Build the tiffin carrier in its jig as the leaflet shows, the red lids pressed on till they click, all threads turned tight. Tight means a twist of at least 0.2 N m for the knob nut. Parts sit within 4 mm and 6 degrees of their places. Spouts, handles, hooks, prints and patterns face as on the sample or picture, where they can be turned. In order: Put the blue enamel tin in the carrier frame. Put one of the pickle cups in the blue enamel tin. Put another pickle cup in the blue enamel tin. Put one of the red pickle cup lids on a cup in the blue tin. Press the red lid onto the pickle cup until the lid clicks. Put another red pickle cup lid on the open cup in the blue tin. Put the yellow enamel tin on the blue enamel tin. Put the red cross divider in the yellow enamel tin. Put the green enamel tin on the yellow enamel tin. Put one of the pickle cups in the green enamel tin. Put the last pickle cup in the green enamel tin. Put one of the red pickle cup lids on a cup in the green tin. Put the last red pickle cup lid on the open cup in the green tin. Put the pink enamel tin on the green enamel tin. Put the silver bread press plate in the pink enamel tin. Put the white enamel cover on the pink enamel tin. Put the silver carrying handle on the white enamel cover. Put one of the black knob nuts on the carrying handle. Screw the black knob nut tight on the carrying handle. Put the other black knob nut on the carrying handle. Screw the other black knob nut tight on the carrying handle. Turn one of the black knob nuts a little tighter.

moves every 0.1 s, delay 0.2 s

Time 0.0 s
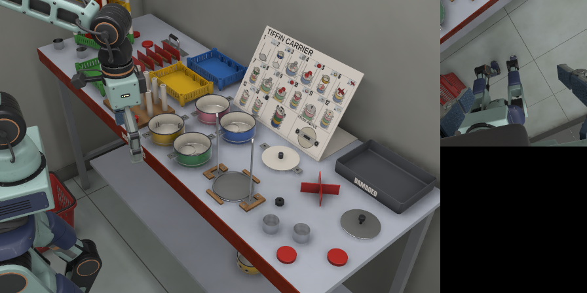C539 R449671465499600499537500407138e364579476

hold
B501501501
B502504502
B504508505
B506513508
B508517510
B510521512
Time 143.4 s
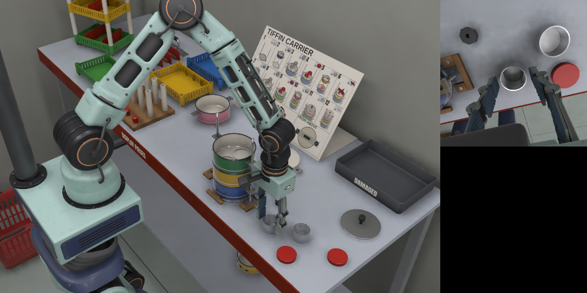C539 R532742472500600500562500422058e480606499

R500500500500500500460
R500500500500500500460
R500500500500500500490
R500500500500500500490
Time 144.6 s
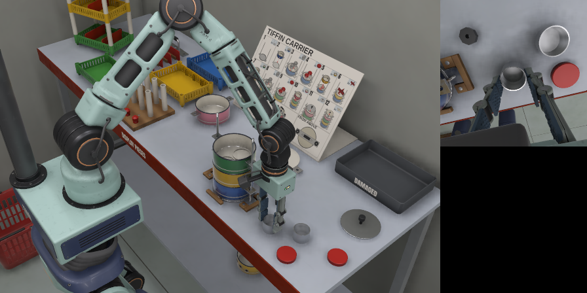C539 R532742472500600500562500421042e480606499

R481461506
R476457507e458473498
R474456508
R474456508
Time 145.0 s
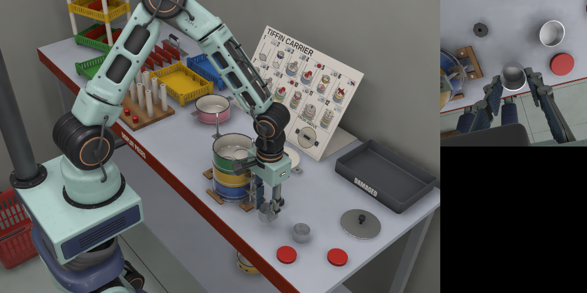C539 R527727474501600500562500421042e464595498

R473456508
R472457510
R471460513
R469470521500500502500
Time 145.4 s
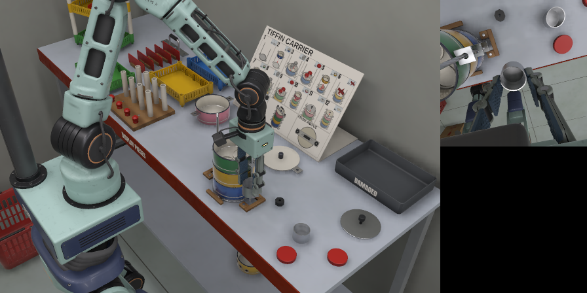C539 R517710477501600500562499421042e448586491

R467481530
R475490540
R487496545
R506500547
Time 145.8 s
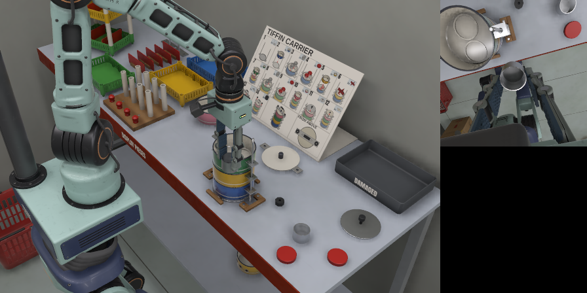C539 R504697486501600500562500421042e432580468

R522500544e509508567
R531501539
R531502534
R521508522
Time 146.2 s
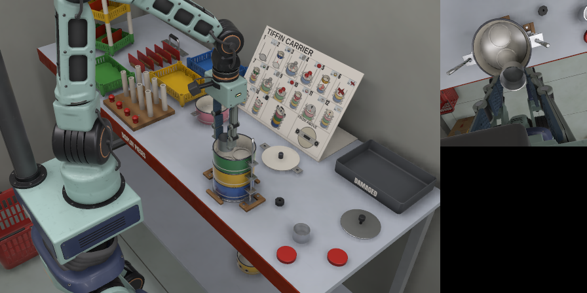C539 R507696508499600500562500421042e435583490

R510511510
R504508503
hold
hold
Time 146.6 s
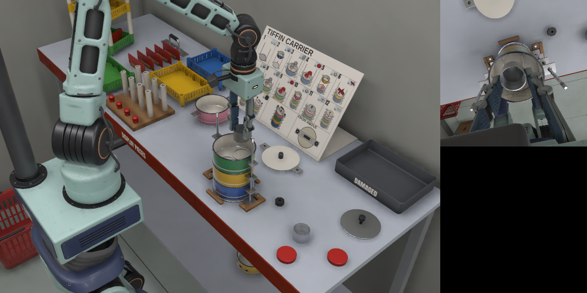C539 R514699516499600500562500421042e439587499

hold
R500507500
R500515499
R500520499
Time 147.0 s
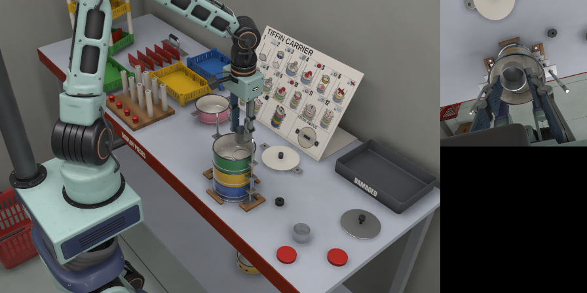C539 R515701516500600500562500421042e440587500

R500521500
R500519500
R500516500
R500512500
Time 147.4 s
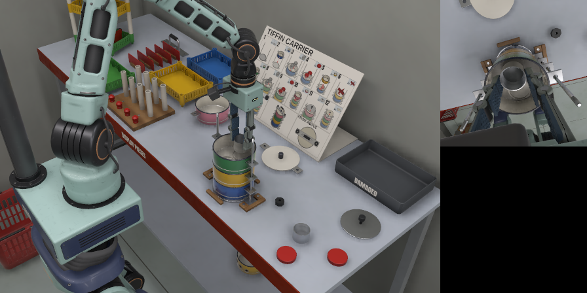C539 R514709515499600500562500421042e442589503

R500509500
R500505500
hold
hold
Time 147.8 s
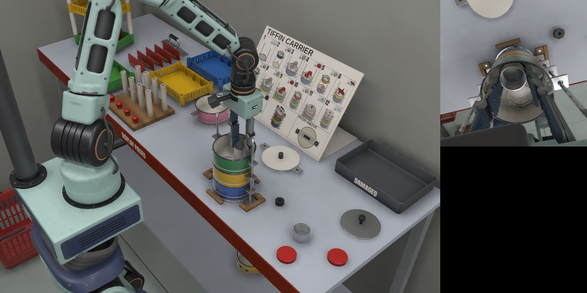C539 R515714516500600500562500421042e445591506

R500500500
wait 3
R500500500500500500510
R500500500500500500509
hold
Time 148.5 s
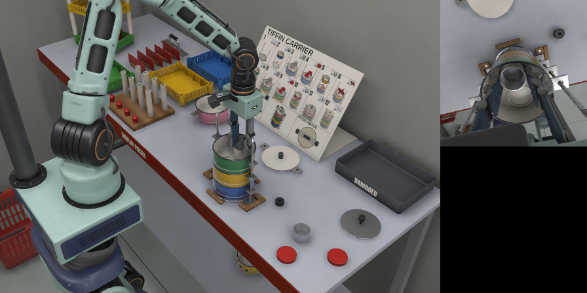C539 R515714516500600500562500421042e445591506

hold
R500497500
R500490500
R500479500
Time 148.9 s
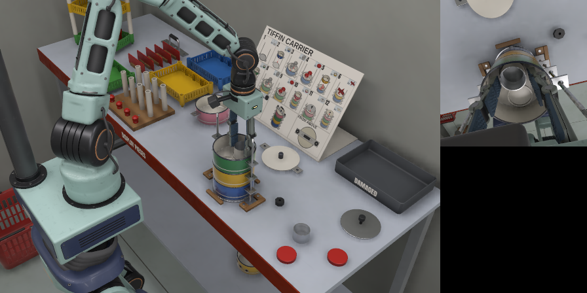C539 R515714515500600500562500421051e444591506

R500466500
R500456499
R502451496
R508454489
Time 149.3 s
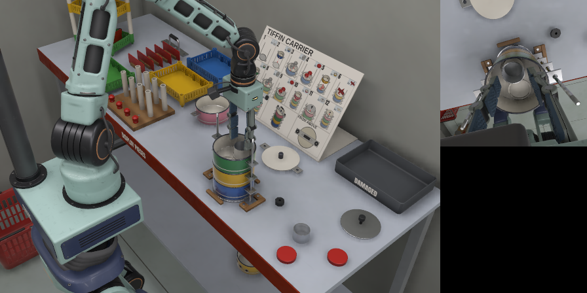C539 R515702516500600500562500421051e439586498

R516461479e500496489
R524473470
R529487463
R532499459
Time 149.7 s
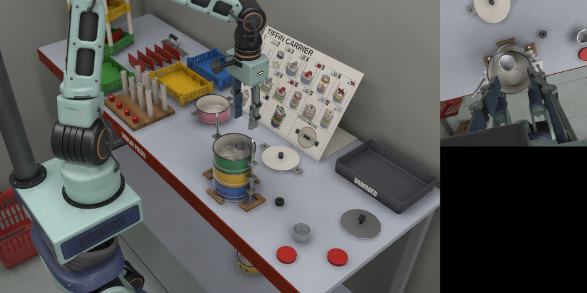C539 R518685511500600501562500421051e438584492

R532510461
R530520463
R526530467
R524536471
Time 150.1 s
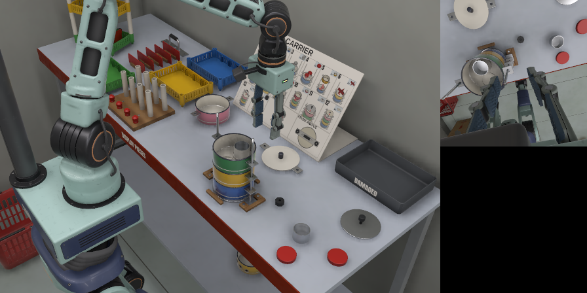C539 R531683494499600501562501421051e447587494

R520540476e531518509
R518543478e530519508
R517544479499500498500e531520504
R517544479e531521500
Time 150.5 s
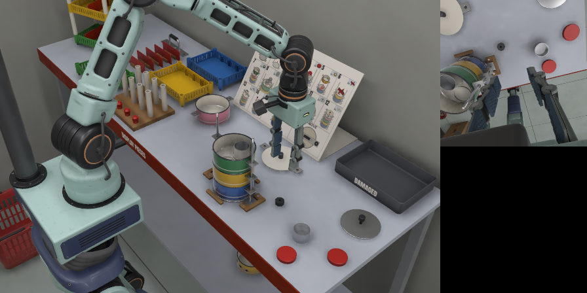C539 R541698481499600501562501421051e462594498

R517544478e533523498
R517542479
R516538481
R513532484
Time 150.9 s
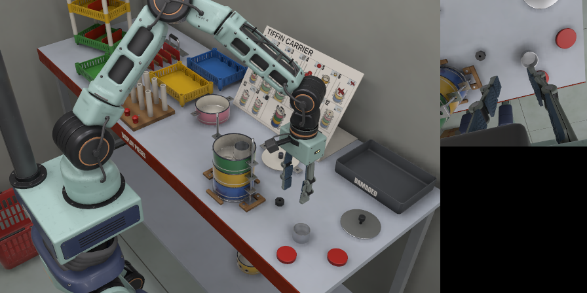C539 R548718472499600500562501421051e477604499

R509522489
R505512494
R502505498
hold
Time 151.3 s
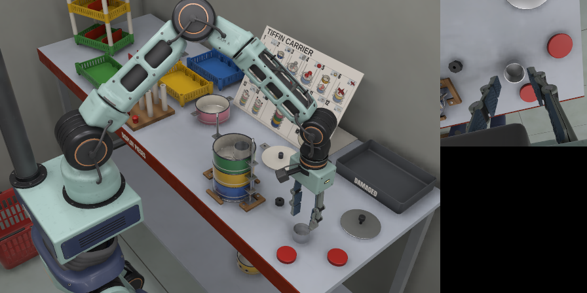C539 R554732465499600500562500421051e487612496

hold
R498509501500500500507
R497519503
R498523502
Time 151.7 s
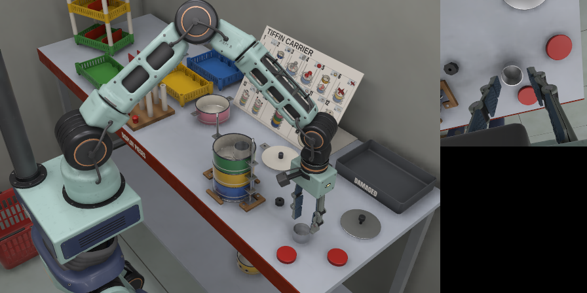C539 R554733464500600500562500421051e488613495

R500518501
R500511500
Re501503503
hold
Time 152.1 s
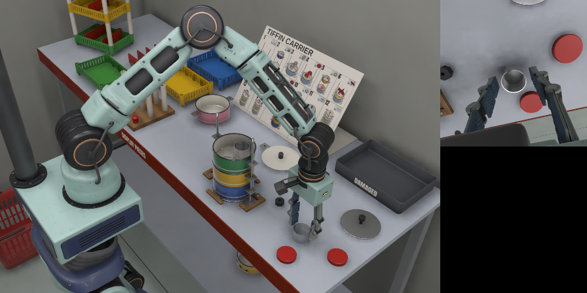C539 R553742465500600500562500421058e491617496

hold
R500500500500499500460
R500500500500499500460
R500500500500500500460
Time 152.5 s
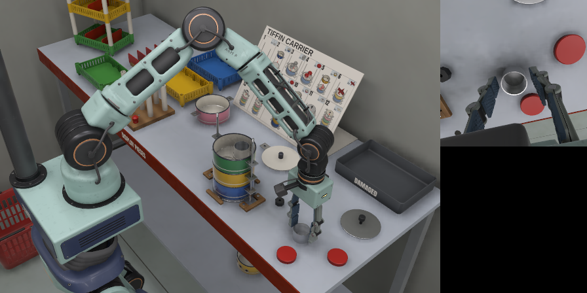C539 R553743465500600500562500421058e492617496

R500500500500500500460
R500500500500500500490
R500500500500500500490
R500500500500500500490
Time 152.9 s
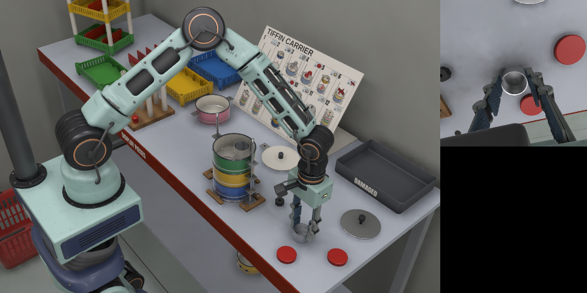C539 R553743465500600500562500422043e492617496

hold
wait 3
R499491500
R499480501
R496467503
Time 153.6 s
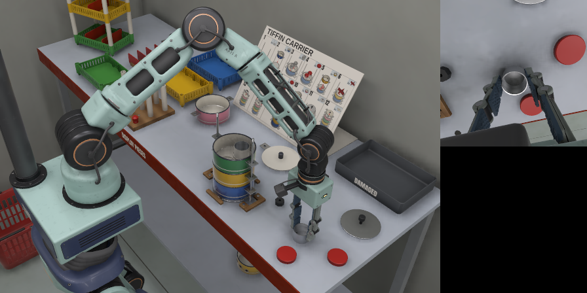C539 R553741465500600500562500422043e491617496

R493460506
R488455510e473476506
R484454513
R481456517
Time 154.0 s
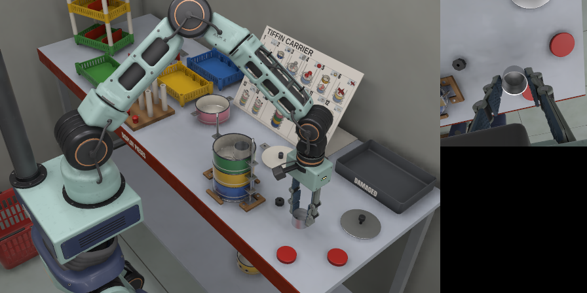C539 R551727467501600500562500422043e485610496

R480456518
R479456518
R479456517
R479457517e466481495
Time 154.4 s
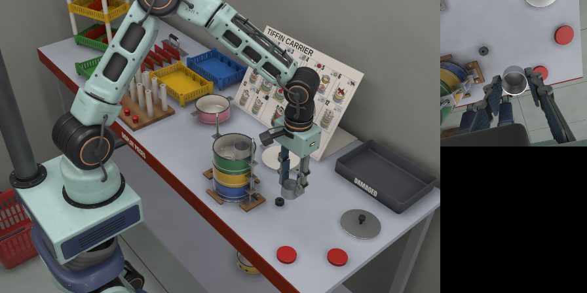C539 R543708474501600500562499422043e470598498

R479457518e467483493
R478457520e466484488
R476460521
R471471525
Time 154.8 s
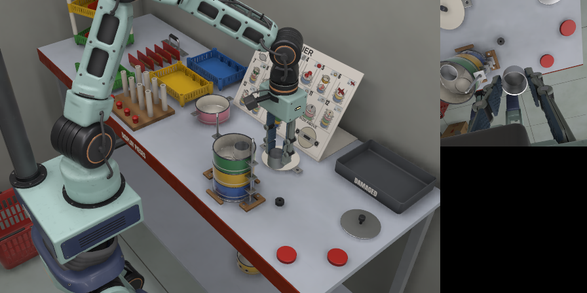C539 R534689482501600500562499422043e454589495

R466484530
R463499532
R464511532
R467522530501500502500
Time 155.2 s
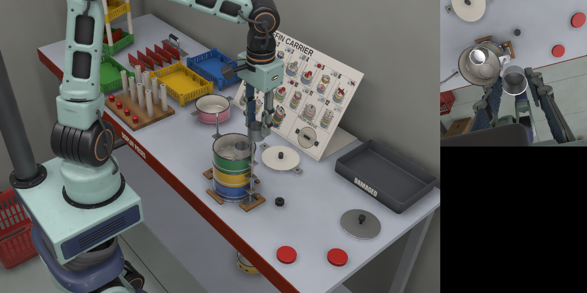C539 R521678494501600500562499422043e438582485

R471530527
R478536520
R486537512500500500500
R494529505
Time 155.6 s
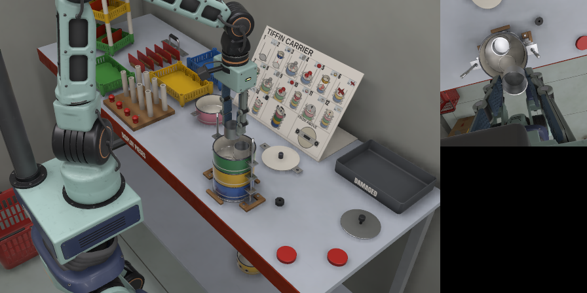C539 R508689506500600500562500422043e433580479

R498520502e502503516
R500509500
hold
hold
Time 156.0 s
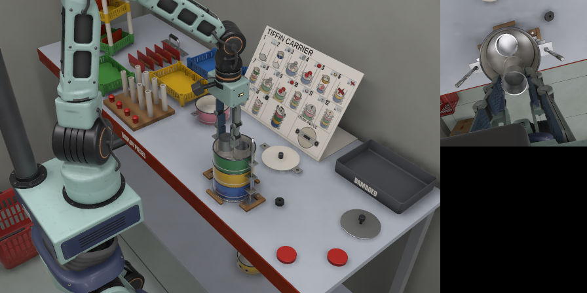C539 R505700508500600500562500422043e434582486

hold
hold
R500507501
R500515501
R501521501
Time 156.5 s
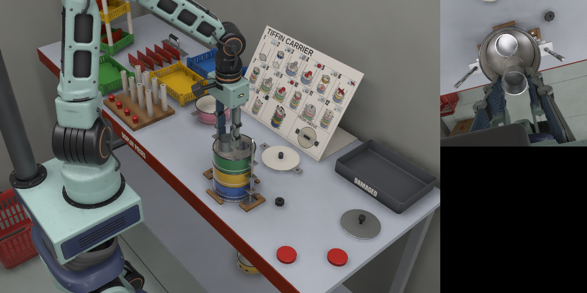C539 R505700508500600500562500422043e434582487

R501522500
R500519500
R500515500
R500512500
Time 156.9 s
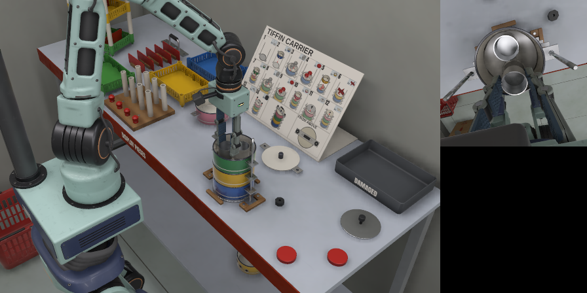C539 R505708508500600500562500422043e437584493

R500510500
hold
R500501500
hold
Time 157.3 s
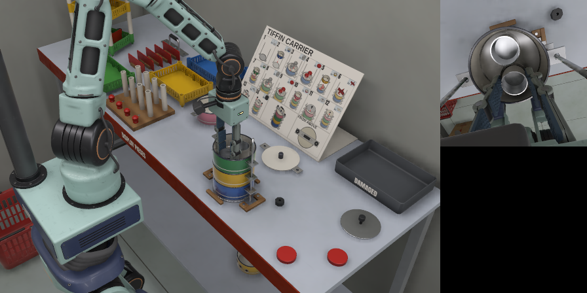C539 R505714508500600500562500422043e440586497

hold
R500500500
hold
hold
hold
R500500500500500500510
R500500500500500500508
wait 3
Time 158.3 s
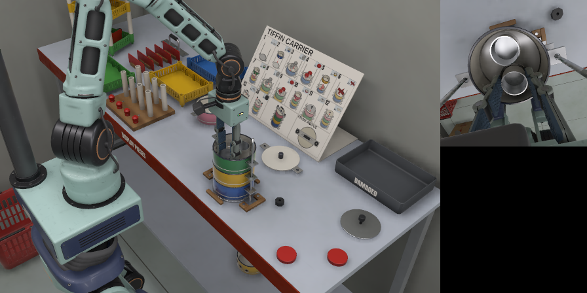C539 R505714508500600500562500422043e440586497

hold
hold
hold
R500497500
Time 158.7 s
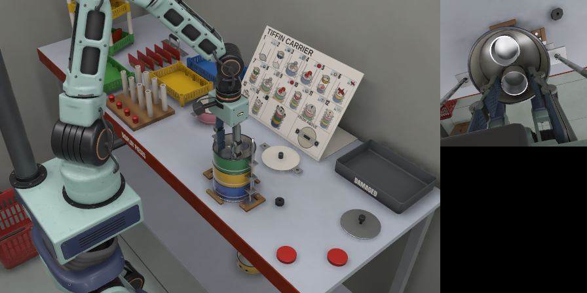C539 R505714508500600500562500422051e440586497

R500490500
R500479500
R500467498
R503458495
R507457487
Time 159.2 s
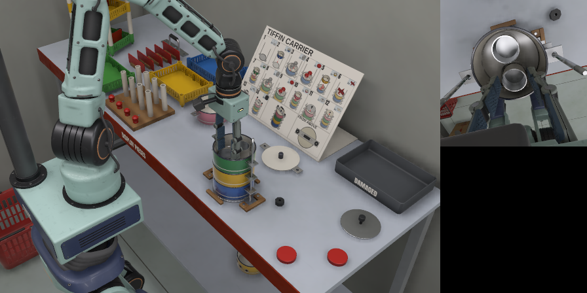C539 R505709508500600500562500422051e438584494

R513460478
R518468469
R522481464
R524500462
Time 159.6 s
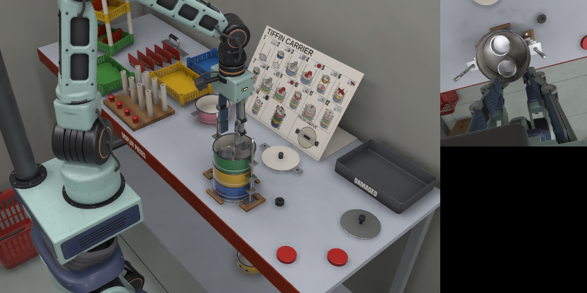C539 R508691503500600500562500422051e434581479

R524517463
R522530466
R519535470e530513528
R518537470e533515523
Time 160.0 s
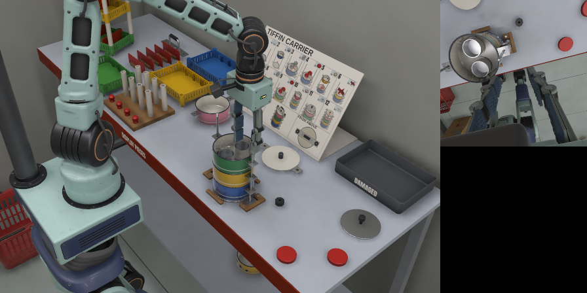C539 R518690487499600500562501422051e439582483

R518537471e535516515
R518537470e538517509
R518537471e538518504
R518537470500500498500e539520500
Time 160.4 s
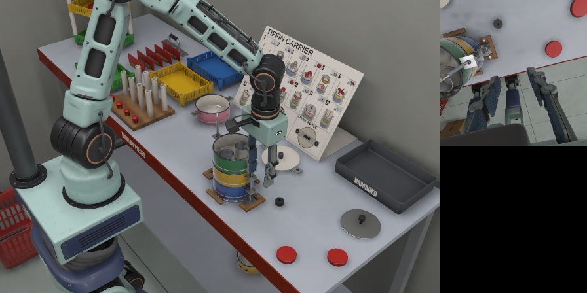C539 R526706474499600500562501422051e454589493

R519537470e538521496
R519536470
R518536471
R516532474
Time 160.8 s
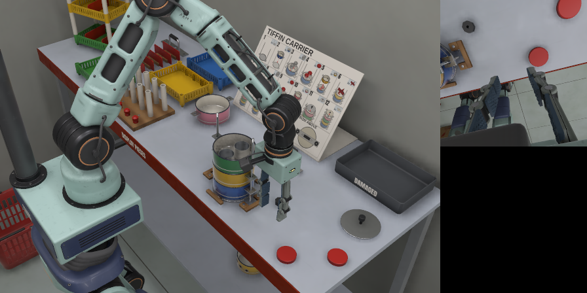C539 R533722461499600501562501422051e472598493

R513526479
R509518486
R505510492
R502504497
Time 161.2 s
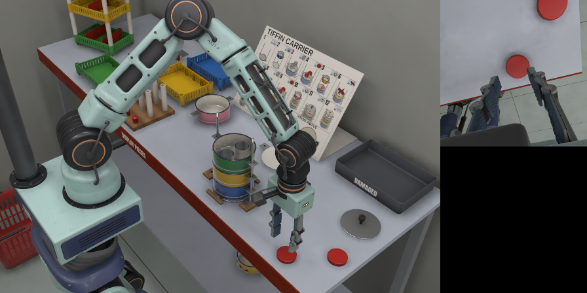C539 R540737449499600501562501422051e488609487

hold
hold
R500499500
hold
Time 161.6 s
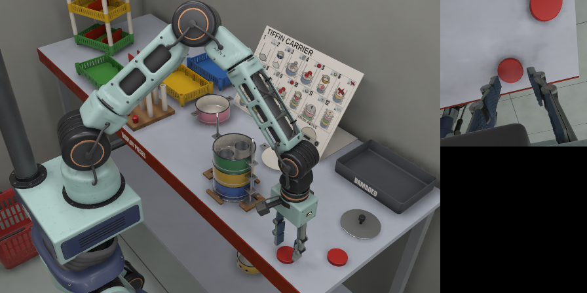C539 R541739448500600501562501422051e488610486

R500500500499500500509
R499507502
R499515504
R499519503
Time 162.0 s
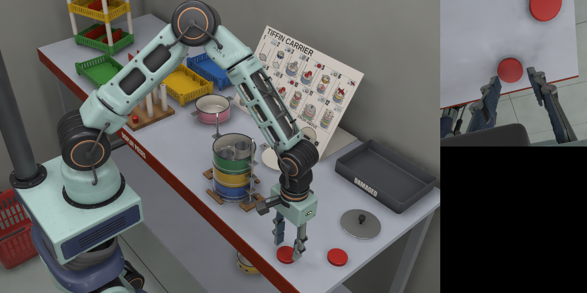C539 R541740448500600500562500422051e489610487

R499518502
R499511500
R500508500
hold
